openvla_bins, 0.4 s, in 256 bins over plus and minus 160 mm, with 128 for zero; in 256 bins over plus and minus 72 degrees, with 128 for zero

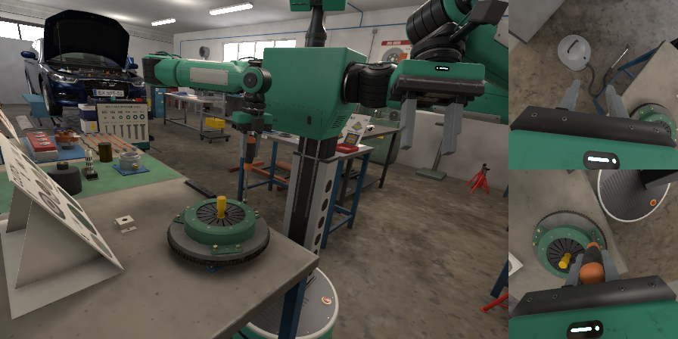R -16 -50 763, -10 94 33, 89 -6 46, 29. L 256 -39 370, -20 97 -16, -96 -16 22, 45. Base. Camera 445, 9 -94 -33

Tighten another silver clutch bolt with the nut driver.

128 130 129 128 128 128 1 128 128 128 128 128 128 105 128 128 128
